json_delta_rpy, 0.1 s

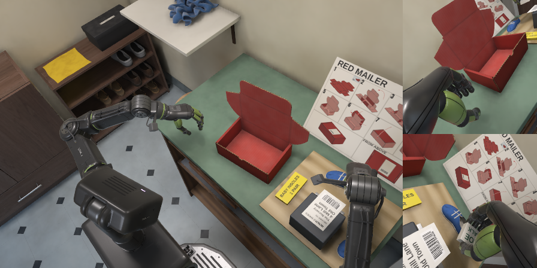R 581 -278 132, 5 -7 -100, 88 47 1, 35, tips 15 23 124, 21 73 125, 4 73 125, -13 73 122, -27 71 109. L 416 257 117, 16 -24 -96, -88 41 -25, 32, tips 15 -23 125, 21 -70 125, 4 -70 125, -12 -71 121, -27 -73 109. Base. Camera 82 -394 1025, 30 54 -79, 74 -66 -17

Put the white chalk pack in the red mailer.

{"right": {"position": {"x": -3.7, "y": 13.2, "z": -0.8}, "rotation": {"roll": 0.0, "pitch": 0.0, "yaw": 4.2}, "grip": 0.21}}
